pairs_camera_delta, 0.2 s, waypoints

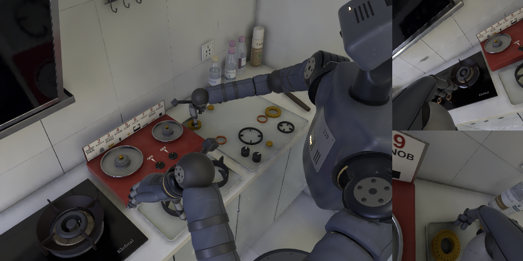R -7 -52 1512, 3 74 67, -14 -66 74, 71, tips 14 4 124, 24 89 125, 7 90 125, -10 40 66, -21 39 60. L -81 178 789, 2 74 67, 88 31 -37, 96, tips 15 12 123, 21 -106 124, 4 -106 125, -13 -107 122, -28 -104 102. Base. Camera 1026, -3 -74 -67

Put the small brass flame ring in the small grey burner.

R: position x=+2 y=+17 z=+17 rotation rx=+0.3 ry=-0.1 rz=-0.4 grip=+1 thumb thumb_x=+0 thumb_y=-1 thumb_z=+0 index index_x=+0 index_y=+0 index_z=+0 middle middle_x=+0 middle_y=+0 middle_z=+0 ring ring_x=+0 ring_y=+0 ring_z=+0 little little_x=+0 little_y=+0 little_z=-1 | L: position x=+0 y=+0 z=-1 rotation rx=-0.1 ry=-0.1 rz=-0.4 | base forward=+0 left=+0 turn_left=+0.0
